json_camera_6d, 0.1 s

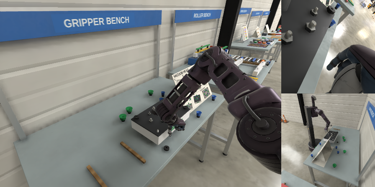R 173 195 764, 3 88 48, 78 -32 54, 33, tips 12 8 104, 13 70 105, 5 37 62, -9 34 55, -18 33 50. Base. Camera 635, -3 -88 -47
{"arm": {"position": [0.173, 0.195, 0.764], "rotation": [-0.623, -0.359, 0.695, 0.782, -0.319, 0.536], "gripper": 0.033, "thumb": [0.012, 0.008, 0.104], "index": [0.013, 0.070, 0.105], "middle": [0.005, 0.037, 0.062], "ring": [-0.009, 0.034, 0.055], "little": [-0.018, 0.033, 0.050]}, "base": [0.000, 0.000, 0.000]}

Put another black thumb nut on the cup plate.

{"arm": {"position": [0.144, 0.226, 0.752], "rotation": [-0.650, -0.347, 0.676, 0.759, -0.330, 0.561], "gripper": 0.033, "thumb": [0.013, 0.007, 0.104], "index": [0.013, 0.070, 0.105], "middle": [0.005, 0.037, 0.062], "ring": [-0.009, 0.034, 0.055], "little": [-0.017, 0.033, 0.050]}, "base": [0.000, 0.000, 0.000]}
